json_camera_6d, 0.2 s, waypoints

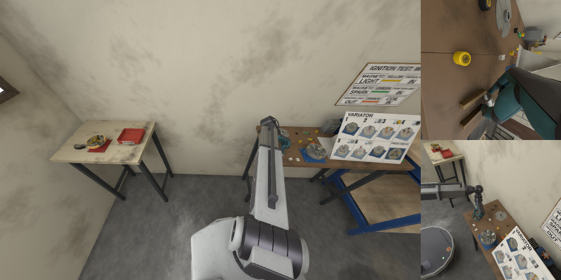R 462 81 913, 11 99 5, 90 -12 41, 13, tips 15 25 122, 15 69 123, 6 36 87, -8 32 78, -18 32 70. Base. Camera 760, 0 -66 -75
{"arm": {"position": [0.462, 0.081, 0.913], "rotation": [-0.414, -0.002, 0.911, 0.904, -0.123, 0.410], "gripper": 0.013, "thumb": [0.015, 0.025, 0.122], "index": [0.015, 0.069, 0.123], "middle": [0.006, 0.036, 0.087], "ring": [-0.008, 0.032, 0.078], "little": [-0.018, 0.032, 0.070]}, "base": [0.000, 0.000, 0.000]}

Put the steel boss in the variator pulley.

{"arm": {"position": [0.462, 0.081, 0.913], "rotation": [-0.414, -0.003, 0.910, 0.903, -0.124, 0.411], "gripper": 0.010, "thumb": [0.015, 0.029, 0.122], "index": [0.015, 0.066, 0.123], "middle": [0.006, 0.036, 0.087], "ring": [-0.008, 0.031, 0.077], "little": [-0.017, 0.032, 0.070]}, "base": [0.000, 0.000, 0.000]}
